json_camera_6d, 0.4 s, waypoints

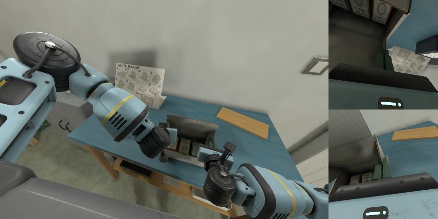R 211 141 489, 29 -32 90, 95 23 -23, 2. L 12 93 527, 19 -1 98, -98 -10 18, 2. Base. Camera 563, 0 -75 -66
{"right": {"position": [0.211, 0.141, 0.489], "rotation": [0.133, -0.918, -0.374, 0.947, 0.230, -0.226], "gripper": 0.002}, "left": {"position": [0.012, 0.093, 0.527], "rotation": [-0.098, 0.995, 0.025, -0.978, -0.101, 0.184], "gripper": 0.002}, "base": [0.000, 0.000, 0.000]}

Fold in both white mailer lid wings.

{"right": {"position": [0.209, 0.145, 0.490], "rotation": [0.133, -0.925, -0.357, 0.947, 0.225, -0.230], "gripper": 0.001}, "left": {"position": [0.013, 0.094, 0.528], "rotation": [-0.097, 0.995, 0.017, -0.978, -0.099, 0.185], "gripper": 0.019}, "base": [0.000, 0.000, 0.000]}
